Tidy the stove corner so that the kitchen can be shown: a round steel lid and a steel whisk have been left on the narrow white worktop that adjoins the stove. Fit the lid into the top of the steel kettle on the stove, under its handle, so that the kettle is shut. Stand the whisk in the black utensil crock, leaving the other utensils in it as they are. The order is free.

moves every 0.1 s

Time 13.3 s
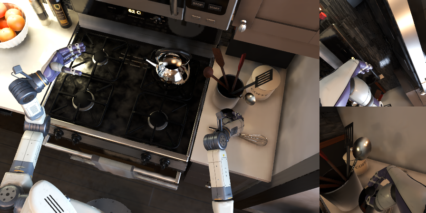C568 R577822371498569572600499504020t515528624i524563625m506564625r490543556l478542551e558806254 L430737391600492505505492400096t515512623i521394624m504394625r487393622l472396602e369822359

R447483516500502501500e496499530
R449483521500502500500
R450484525t501515496i499492498
R451484527500502500500t501511497i499494498m500494497
R451485528
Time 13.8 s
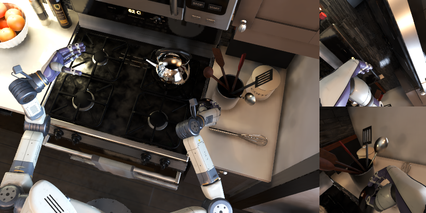C568 R552814381500569572600500500021t515528624i524563625m506564625r490543556l478542551e554807273 L430738391600492505505492400096t515512623i521394624m504394625r487393622l472396602e369822359

R451484528500502500500m500494498e480495549
R452485527499502500500e477491548
R451484526500502500500e474489547
R452485526500502500500e471491545
R454485527500502500500e469491542
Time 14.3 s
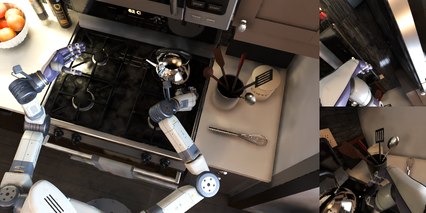C568 R528806395503569572600500496021t515528624i524563625m506564625r490543556l478542551e542803296 L430738391600492505505491400096t515512623i521394624m504394625r487393622l472396602e369822359

R456487528500502500500e466488541
R468492530
R483497531
R495501527
R500503520t501514496i499493498m500493497
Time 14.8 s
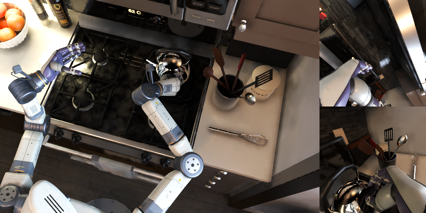C568 R514802410504570572600500494021t515528624i524563625m506564625r490543556l478542551e528800312 L430738391600492505505491400096t515512623i521394624m504394625r487393622l472396602e369822359

R502502511t501515496i499492498m500492497
Rt501512498i499494499m500494498
hold
R500500500t501512497i498494498
R500500500
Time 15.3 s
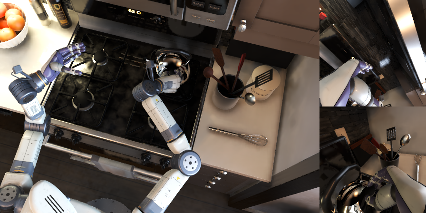C568 R515803412504569572600500494021t515528625i524563626m506564625r490543556l478542551e527800313 L430738391600492505505492400096t515512623i521394624m504394625r487393622l472396602e369822359

R500500503
R500501511501500500500
R501501521503500500500
R502503531504500500500
R503503536505500499500i499493498m500493497e480496514
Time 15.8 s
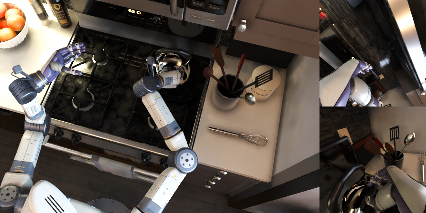C568 R515803420504567574600500494021t515528624i524563625m506564625r490543556l478542551e522800316 L430738391600492505505492400096t515512623i521394624m504394625r487393622l472396602e369822359

R502503536505500499500t501514496i499492498m500492497
R502502529505500499500t501516495
R501506519t501517495i498491497m500491496
R501508510502500500500
R500510504t501515496i498492497m500492497
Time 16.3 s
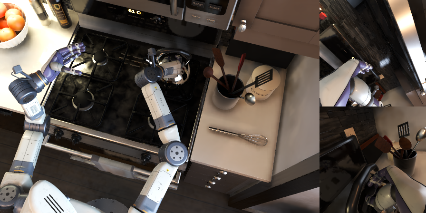C568 R516806433505563578600499495020t515528624i524563625m506563625r490543556l478542551e514799321 L430738391600492505505491400096t515512623i521394624m504394625r487393622l472396602e369822359

R500511501t501511497i499494498m501494498
R501513501t502514497
R501515501t501515496i498492498m500493497
Rt500517495i498490497m499492497
R501511502
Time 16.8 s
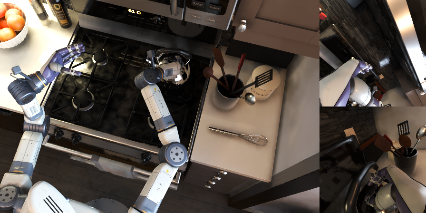C568 R516807433505561579600499495020t516528624i525564625m506563625r490543556l478542551e515801321 L430737390600492505505492400096t515512623i521394624m504394625r487393622l472396602e369822359

R501506502
R501503502t500510498i498494499m500496499
R502503502t500502500i499499500m501500500
Rt500498500i500502500m500502500
R501503502t501497500i500504500m500504500
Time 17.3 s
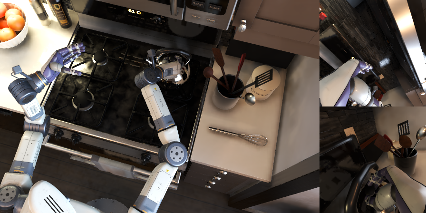C568 R516807433505562579600499495022t516526625i525564625m506563625r490543556l478542551e514801321 L430737391600492505505492400096t515512623i521394624m504394625r487393622l472396602e369822359

Rt500493500i500509500m500510500r500499501l500499501
Rt500490500i500512500m500512500r500499502
Rt499493500i499508500r500498506l501498505
Rt499497500m500505500r500499504l501499503
Ri499500500m500501500r500499507l501499505
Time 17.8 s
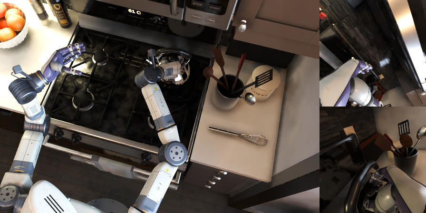C568 R516808433505562578600499494045t515517625i524577625m506576625r490541561l478540555e514801321 L430737391600492505505492400096t515512623i521394624m504394625r487393622l472396602e369822359

Rl501499504
Rt500501500r500499503l500499504
Rr500500501l500500502
Rr500500501
hold
hold
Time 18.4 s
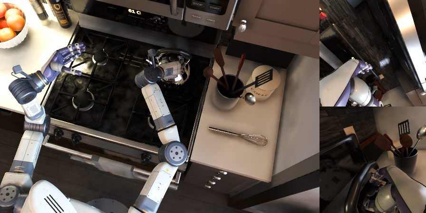C568 R516808433505562578600499494044t515518625i524576625m506576625r490540566l478539560e514801321 L430738391600492505505492400096t515512623i521394624m504394625r487393622l472396602e369822359

R500498491
R499495482
R499492472e523499487
R499491468t500494500i500506500m500506500
R502491462t500490500i500510500m500510500
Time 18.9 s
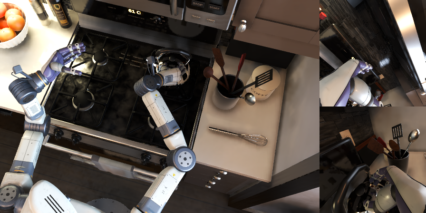C568 R515804422505562578600499494050t515515625i524580625m506580625r490540566l478539560e522801316 L430738391600492505504492400096t515512623i521394624m504394625r487393622l472396602e369822359

R505492459499498498500
R518498458496494495500
R531505461493489492500e541501460
R540509463491486490500e542500453
R542509464491486489500e539500449
